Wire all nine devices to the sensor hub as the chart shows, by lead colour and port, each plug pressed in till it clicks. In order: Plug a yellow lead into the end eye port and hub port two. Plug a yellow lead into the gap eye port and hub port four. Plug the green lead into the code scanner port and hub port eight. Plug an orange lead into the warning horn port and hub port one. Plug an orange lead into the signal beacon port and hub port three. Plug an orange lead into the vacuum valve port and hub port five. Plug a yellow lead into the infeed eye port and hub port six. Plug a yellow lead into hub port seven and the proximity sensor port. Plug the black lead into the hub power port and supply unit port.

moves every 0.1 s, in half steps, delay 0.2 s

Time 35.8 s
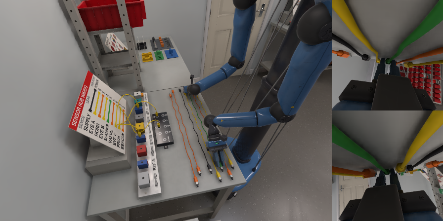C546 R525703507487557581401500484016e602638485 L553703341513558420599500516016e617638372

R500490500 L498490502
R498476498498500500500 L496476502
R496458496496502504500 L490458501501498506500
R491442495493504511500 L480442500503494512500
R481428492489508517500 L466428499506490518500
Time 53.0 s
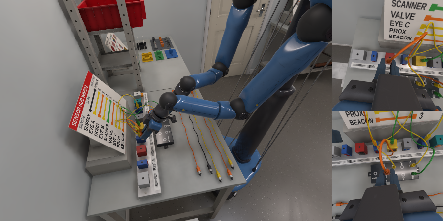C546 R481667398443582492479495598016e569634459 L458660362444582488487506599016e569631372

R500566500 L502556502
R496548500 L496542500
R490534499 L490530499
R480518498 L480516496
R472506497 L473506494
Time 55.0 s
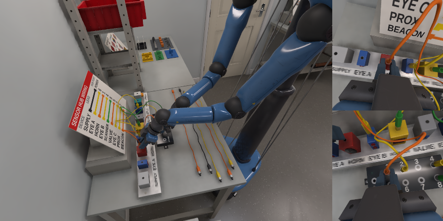C546 R475692394444582491484500599016e564632455 L451681362443582491483500599016e564628372

R500526500 L500528502
R500530500 L500530502
R500528500 L500530502
L500520502
R502512500 L500512502
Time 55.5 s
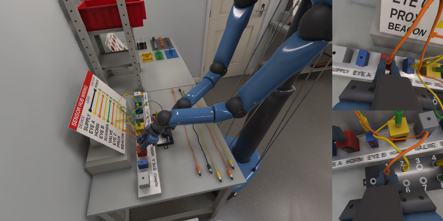C546 R475695394442581490484500599016e563631455 L451684362441580490483500599016e564628372

R502502500 L500502502
R502500500
L502500502
hold
hold
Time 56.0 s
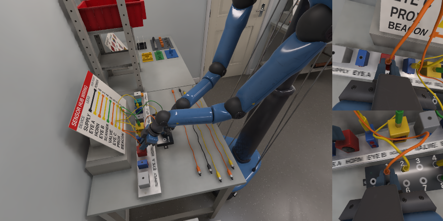C546 R475695394443582491484500599016e564632455 L451684362443582491483500599016e564629372

R502500500500500498512 L502500502500500498512
hold
L502500502502500500500
hold
hold
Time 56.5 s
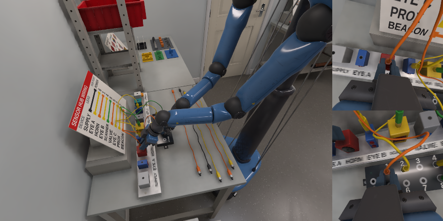C546 R475695394443582491484500599016e564632455 L451684363444582490483500599023e564628372

hold
R500494500 L500496500
R502486502 L504486500
R508472503 L508472501
R512454503 L512456503
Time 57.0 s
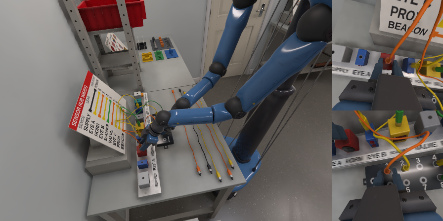C546 R475694394444582491484500599028e564632455 L451683363443582491483499599028e564629372

R514436503 L514442503498500500500
R516420503502498500500 L516432503496502498500
R516416505510490499500 L518434500492510497500
R513422511520482500500 L518444498483518493500
R510432519526478500500 L520456496477520490500
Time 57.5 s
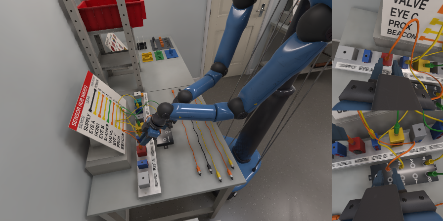C546 R478680395444582490483500599028e567633458 L454670363444582490484501599028e567630372

R510440527530478497500 L522464494475522488500
R512448543530478497500 L531470489473522486500
R513456557530480497500 L541474484473520486500
R515464575532482495500 L551480481475518486500
R518474589532482493500 L558486479474518484500
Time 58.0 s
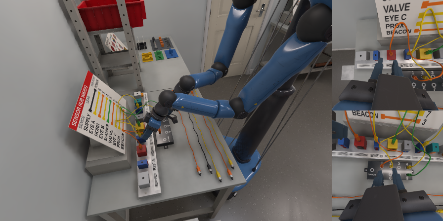C546 R482661401446584499464478591028e567633458 L461658362449584483504522597028e568631373

R519482597532482493500 L562492476474516482500
R518490605533484491500 L566496474474516480500
R516498609533484489500 L570500474474516480500
R516502611531484487500 L570504474476514478500
R518506609531486487500 L570508476476512476500
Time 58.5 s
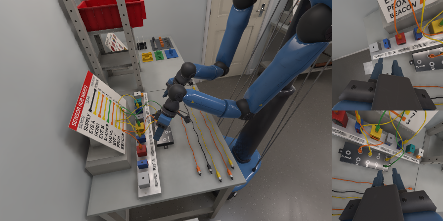C546 R487655426450585514447457573028e572636465 L477654355458586470526543587028e576634374

R518512607533486485500 L568512476476514476500
R517516603533486483500 L566516478478514476500
R517518597531488483500 L562518480480512474500
R516522591529488483500 L558520481479512472500
R516526585528486481500 L557524483479512472500
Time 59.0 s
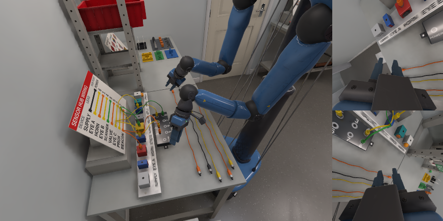C546 R491657455458585532431447549028e579638474 L496657349472585456547552571028e587637374

R515528581528486479500 L553528485481512472500
R513528575528488479500 L549530486483512471500
R512530569528488479500 L543530486483512471500
R510532561526486478500 L539532486483514471500
R509534555526486478500 L537536487483514469500
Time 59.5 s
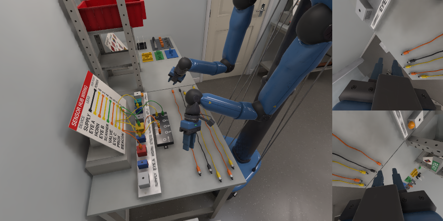C546 R495664478468581550417451526028e585639479 L512664344488581443569548554028e595638375

R507536552526486478500 L533538487485512469500
R506538546524486478500 L527538488485512471500
R504540540524486478500 L523538488485514471500
R503542534524486476500 L519542488487514469500
R501544528522486476500 L513544489487514469500
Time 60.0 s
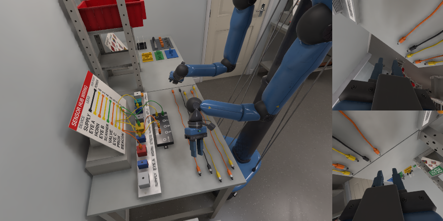C546 R498674494477573565406467503028e587639480 L521674340502573432586533538028e599639375

R500546522520484476500 L509546489487516471500
R499546516520484476500 L505546489490514473500
R497542512518486480500 L503544492492512475500
R497538506515490485500 L502538496494510480500
R500534504509494489500 L502532498495508488500
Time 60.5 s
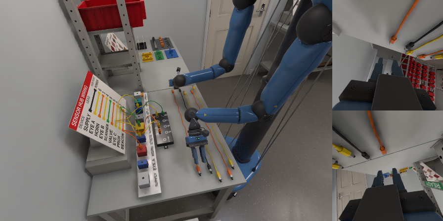C546 R498687501483562576402491485028e584639479 L525687337512562422597510522028e597639375

R500526502 L502528498
R500518500 L502518500
R502508500 L500506500502500500500
hold
L500500500
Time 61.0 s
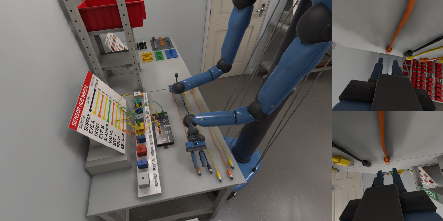C546 R497695502483557580402501479028e580639478 L525695336513557419599500517028e593638376

hold
R498504500500502500500 L500506500
R494516499500506502500 L496518498498500500500
R492524499500508502500 L496526496
R494528499 L496530498
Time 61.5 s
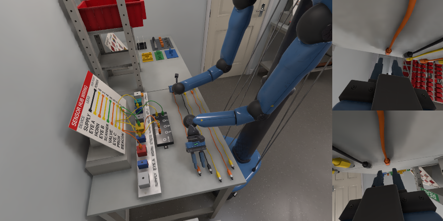C546 R497696502484557580402500480028e580639478 L525696336514558420599500517028e593638376

R498524500 L500526500
R502516500 L500518500
R502510500 L502508500
hold
L502504500
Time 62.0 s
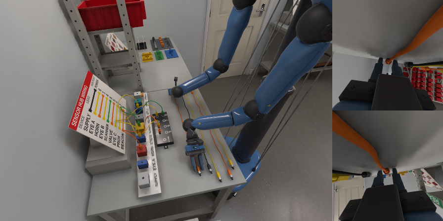C546 R496703502486557581401500483028e575638476 L524703336514557419599500517028e589637376

R500500500500500500472 L500504500500500500472
hold
L502504500502500500500
hold
hold
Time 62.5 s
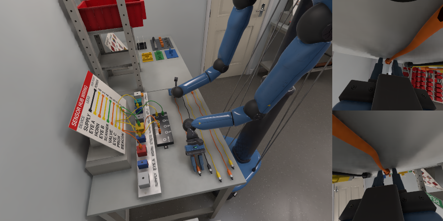C546 R497703502486557581401500483020e575638476 L524703336513557419599500517028e589637376

hold
R498498498 L498502498
R498488498 L498492500
R498476500498500500500 L496478502
R498458500496502504500 L496456504503498506500
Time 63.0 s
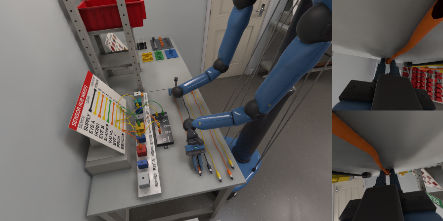C546 R496702502486557581401500483016e575638476 L524703336514557419599500517016e590637376

R494440499493506511500 L493440507503494512500
R486424497488510517500 L489424507506490520500
R478414496484514524500 L481414508509488527500
R469412495480514526500 L475412508509486531500
R463414493480514526500 L471414509511484533500
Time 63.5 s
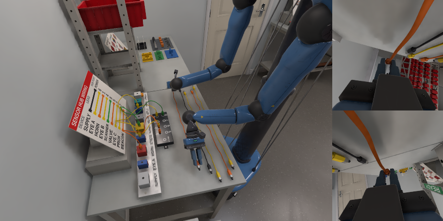C546 R494687501484562577401489489016e579638478 L522687338510562422597511522016e594638376

R457418492480514526500 L467418509511486533500
R455424492478514528500 L467424509511488531500
R453430492476512528500 L467430509513488531500
R449436491476512526500 L465434511515488533500
R447442491476512526500 L467442511515488533500
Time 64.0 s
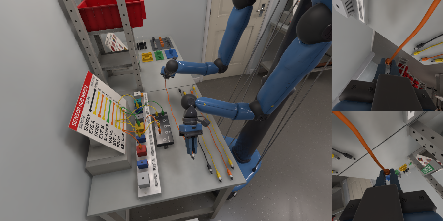C546 R483664499476572565407463507016e574638477 L513664340499572431586537536016e593638375

R447450489476510524500 L465450511515488533500
R445456489474510524500 L465456515515488531500
R443462487474512524500 L467462517517488531500
R443468487474512524500 L470468521517490531500
R443474487472510523500 L470474525519490530500
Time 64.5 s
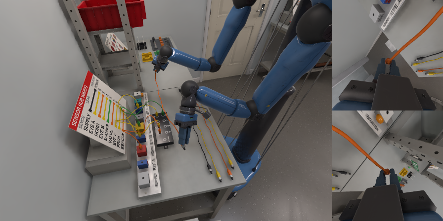C546 R467650496464579550421446528016e563635477 L504650344483579441566554552016e587637375

R443478487472510523500 L468478529521490530500
R445480487472510523500 L469482535521488530500
R446486485470510521500 L470488543521488528500
R448492485468510519500 L470492551522490526500
R454496484467510515500 L470496563524490526500
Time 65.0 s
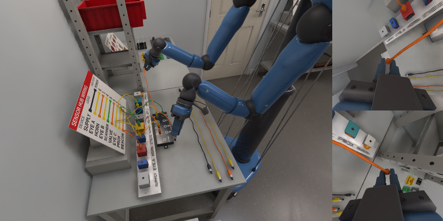C546 R451643492451581533437442551016e552631478 L495644352465581453543558569016e585636375

R463498485469512513500 L471498577526488524500
R468502485469514513500 L472504591528488522500
R474508484467514511500 L473508601528488520500
R483510486467514509500 L475514605528486518500
R489514487468514505500 L478520606530486515500
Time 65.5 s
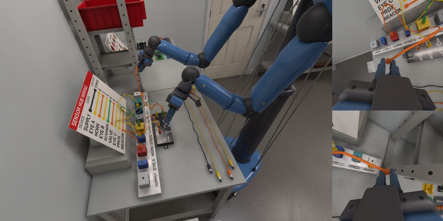C546 R440643488443581514452454574016e547628480 L487644373451581468521547586016e584636378

R495520486472514503500 L480526606529486513500
R499524488472514501500 L481534602527484510500
R501532488472516499500 L485546596527484508500
R503540490472520499500 L486560590529482507500
R503550490472522499500 L489576573529480505500
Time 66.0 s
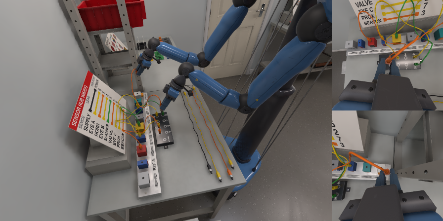C546 R438649484442581499465477591016e547629482 L480651402445581481502524597016e581635384

R501558492474520496500 L493588557527480506500
R501566494482516496500 L495596537520484504500
R502568496490510497500 L498598518512490501500
R502564498494506501500 L501586506506496499500
R500558500 L500568500
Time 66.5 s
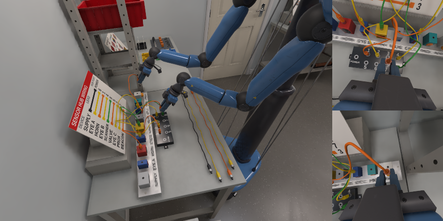C546 R438665482444582491482499598016e550630483 L478674419443582490485502599016e581634388

R498546498 L498550498
R492530497 L492534497500500502500
R480516496 L480518496
R472506497 L471506495500500500500
R474502496 L471500495
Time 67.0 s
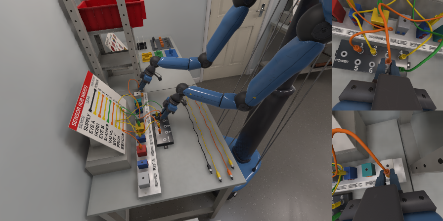C546 R437678482443582490484500599016e550630483 L476689419443582490483500599016e581634388

R480498496 L480500496
R490498497 L490498497
R498498500
hold
hold
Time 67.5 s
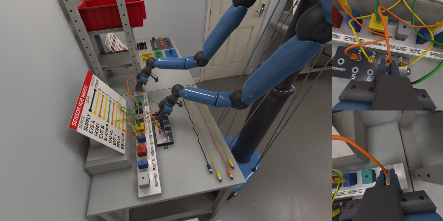C546 R431679481443582490484500599016e544627483 L470690418443582490483500599016e576632389

hold
hold
R500504500 L500506502
R502508500502498498500 L502510502
R502510500 L502510502
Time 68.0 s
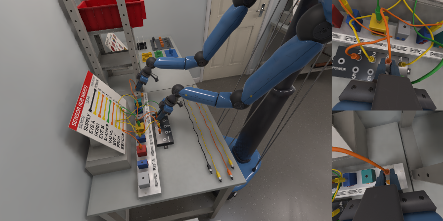C546 R431678481443582490484500599016e544627483 L470690418443582490483500599016e576632389

R500510500500500500500 L502510500
R500512500 L500512500
R500516500 L500516500
R502520500 L502520500
R502524500 L502524500
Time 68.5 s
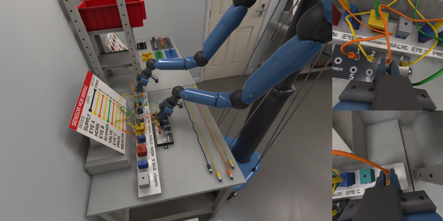C546 R431681481443582490483500599016e544627483 L471693418443582490483500599016e575632389

R502526500 L502528500
R502530500 L500530500
L500526500
R500524500 L502522500
R502510500 L502512500
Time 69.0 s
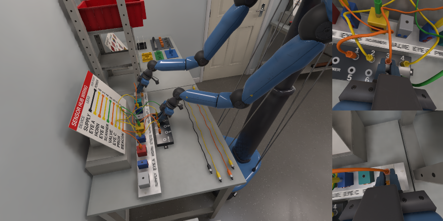C546 R431684481441580491483499599016e544627483 L471695418441580490483500599016e575632390

R502502500 L502504500
R502500500 L502502500
hold
hold
R502500500500500500512 L502502500500500498512
